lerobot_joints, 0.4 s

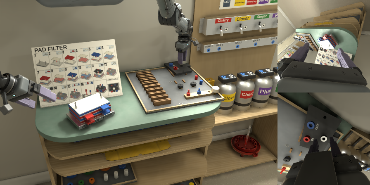R joints 28 16 25 38 -5 -70 -75, 506 -511 71, 0 0 -100, 77 -64 0, 40. L joints -51 63 -90 117 57 11 30, -139 175 244, 41 -54 -73, 35 84 -43, 94. Torso joints 738. Base. Camera -953 -77 735, 85 -9 -51, -12 -99 -1
{"right_j1.pos": 28.2, "right_j2.pos": 16.2, "right_j3.pos": 24.7, "right_j4.pos": 38.1, "right_j5.pos": -5.0, "right_j6.pos": -70.3, "right_j7.pos": -74.7, "right_grip.pos": 43, "left_j1.pos": -50.6, "left_j2.pos": 63.0, "left_j3.pos": -89.6, "left_j4.pos": 117.2, "left_j5.pos": 57.1, "left_j6.pos": 11.3, "left_j7.pos": 30.1, "left_grip.pos": 100, "t1.pos": 738.1, "forward.pos": 0.0, "left.pos": 0.0, "turn_left.pos": 0.0}

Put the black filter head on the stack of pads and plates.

{"right_j1.pos": 29.8, "right_j2.pos": 16.9, "right_j3.pos": 23.9, "right_j4.pos": 33.8, "right_j5.pos": -4.7, "right_j6.pos": -67.6, "right_j7.pos": -74.8, "right_grip.pos": 43, "left_j1.pos": -50.6, "left_j2.pos": 63.0, "left_j3.pos": -89.6, "left_j4.pos": 117.2, "left_j5.pos": 57.1, "left_j6.pos": 11.3, "left_j7.pos": 30.1, "left_grip.pos": 100, "t1.pos": 738.1, "forward.pos": -0.1, "left.pos": 0.1, "turn_left.pos": 0.0}
